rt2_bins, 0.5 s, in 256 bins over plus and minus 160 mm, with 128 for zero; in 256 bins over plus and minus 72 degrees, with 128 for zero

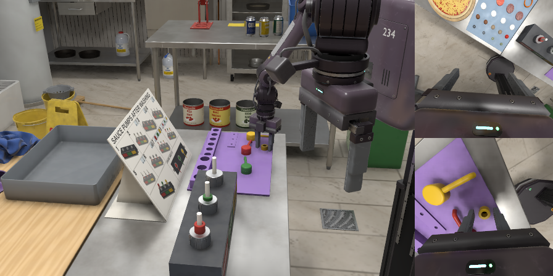R 134 -579 822, 0 0 -100, -63 77 0, 42. L 457 341 1297, 0 0 -100, 0 -100 0, 110. Base. Camera 774 817 1601, -26 -86 -44, -96 29 -2

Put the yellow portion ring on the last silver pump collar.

0 128 128 128 128 128 128 209 128 128 128 128 128 128 0 128 128 128
